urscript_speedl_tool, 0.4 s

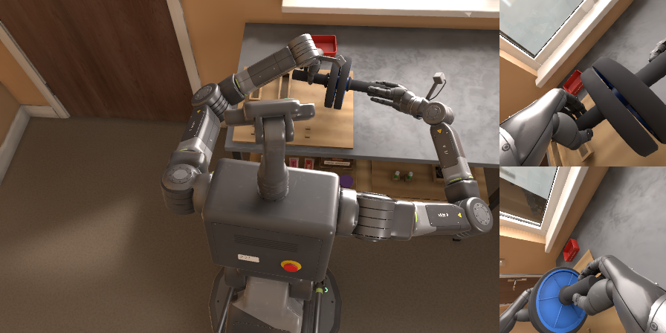R 315 1079 881, -95 0 30, 25 55 80, 24, tips 16 28 124, 21 67 125, 4 68 125, -13 62 122, -28 65 109. L 131 1076 935, -4 100 -5, -34 -6 -94, 27, tips 15 -25 124, 21 -67 125, 4 -66 125, -13 -66 122, -27 -63 109. Base. Camera 1967, -6 87 49, 100 7 0

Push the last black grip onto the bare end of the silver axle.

speedl(in_tool([-0.045, 0.001, -0.182, -0.10, 0.07, 0.05]), a=5) # right
rq_move(229) # right
set_thumb([0.000, 0.000, 0.000]) # right
set_index([0.000, 0.000, 0.000]) # right
set_middle([0.000, 0.000, 0.000]) # right
set_ring([0.000, 0.000, 0.000]) # right
set_little([0.000, 0.000, 0.000]) # right
speedl(in_tool([0.182, -0.010, 0.033, -0.05, 0.00, 0.13]), a=5) # left
rq_move(225) # left
set_thumb([0.000, 0.000, 0.000]) # left
set_index([0.000, 0.000, 0.000]) # left
set_middle([0.000, 0.000, 0.000]) # left
set_ring([0.000, 0.000, 0.000]) # left
set_little([0.000, 0.000, 0.000]) # left
set_base([0.000, 0.000, 0.000])
